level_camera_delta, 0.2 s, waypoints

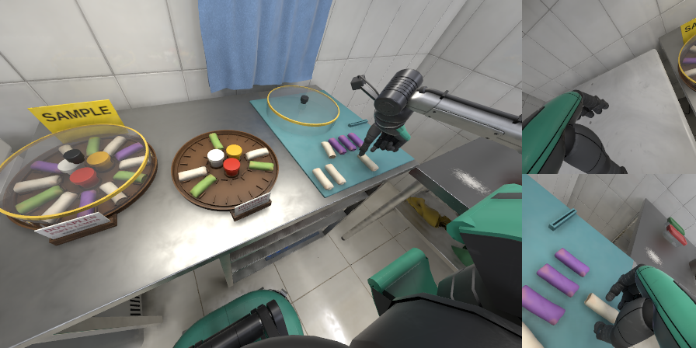R 361 327 385, 0 100 0, 90 0 43, 20, tips 15 23 124, 15 72 125, 6 44 74, -10 40 66, -21 39 60. L -535 89 -79, 0 100 0, 71 0 -71, 96, tips 15 12 123, 21 -106 124, 4 -106 125, -13 -107 122, -28 -104 102. Base. Head -26 38. Camera 388, 8 77 63, 99 -11 0

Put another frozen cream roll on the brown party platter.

R522502499500504500499t500500500i500500500m500499500r500500499l500500500 L500500500 B500500500
